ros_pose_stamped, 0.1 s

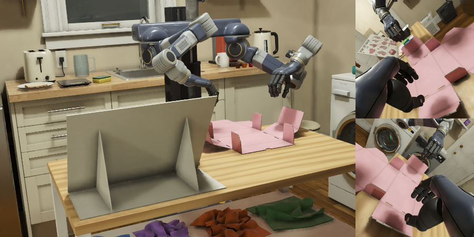R 481 -172 160, 0 21 -98, 2 98 21, 36, tips 15 21 124, 21 72 125, 4 72 125, -12 73 122, -27 75 109. L 481 162 162, 3 -19 -98, 1 98 -19, 36, tips 15 -21 124, 21 -72 126, 4 -73 125, -13 -73 121, -28 -75 109. Base. Camera 1920 -873 494, -90 37 -23, 39 92 -5
right_pose: {position: {x: 0.4811, y: -0.1717, z: 0.1599}, orientation: {x: -0.010, y: -0.994, z: -0.108, w: 0.002}}
right_gripper: {position: 0.0363}
right_thumb: {thumb_x: 0.0153, thumb_y: 0.0210, thumb_z: 0.1242}
right_index: {index_x: 0.0208, index_y: 0.0723, index_z: 0.1248}
right_middle: {middle_x: 0.0036, middle_y: 0.0724, middle_z: 0.1249}
right_ring: {ring_x: -0.0124, ring_y: 0.0733, ring_z: 0.1221}
right_little: {little_x: -0.0274, little_y: 0.0748, little_z: 0.1089}
left_pose: {position: {x: 0.4808, y: 0.1616, z: 0.1619}, orientation: {x: 0.006, y: 0.995, z: -0.097, w: 0.018}}
left_gripper: {position: 0.0363}
left_thumb: {thumb_x: 0.0146, thumb_y: -0.0212, thumb_z: 0.1243}
left_index: {index_x: 0.0206, index_y: -0.0724, index_z: 0.1256}
left_middle: {middle_x: 0.0036, middle_y: -0.0726, middle_z: 0.1254}
left_ring: {ring_x: -0.0129, ring_y: -0.0730, ring_z: 0.1211}
left_little: {little_x: -0.0277, little_y: -0.0750, little_z: 0.1093}
base: {forward: 0.0000, left: 0.0000, turn_left: 0.000}

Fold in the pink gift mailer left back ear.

right_pose: {position: {x: 0.4821, y: -0.1728, z: 0.1587}, orientation: {x: -0.010, y: -0.994, z: -0.108, w: 0.004}}
right_gripper: {position: 0.0367}
right_thumb: {thumb_x: 0.0152, thumb_y: 0.0211, thumb_z: 0.1242}
right_index: {index_x: 0.0208, index_y: 0.0721, index_z: 0.1248}
right_middle: {middle_x: 0.0037, middle_y: 0.0719, middle_z: 0.1249}
right_little: {little_x: -0.0280, little_y: 0.0745, little_z: 0.1091}
left_pose: {position: {x: 0.4764, y: 0.1434, z: 0.1641}, orientation: {x: 0.001, y: 0.995, z: -0.092, w: 0.040}}
left_gripper: {position: 0.0369}
left_thumb: {thumb_x: 0.0146, thumb_y: -0.0203, thumb_z: 0.1245}
left_index: {index_x: 0.0206, index_y: -0.0726, index_z: 0.1251}
left_middle: {middle_x: 0.0036, middle_y: -0.0728, middle_z: 0.1254}
left_ring: {ring_x: -0.0129, ring_y: -0.0731, ring_z: 0.1211}
left_little: {little_x: -0.0277, little_y: -0.0751, little_z: 0.1093}
base: {forward: 0.0000, left: -0.0001, turn_left: 0.000}
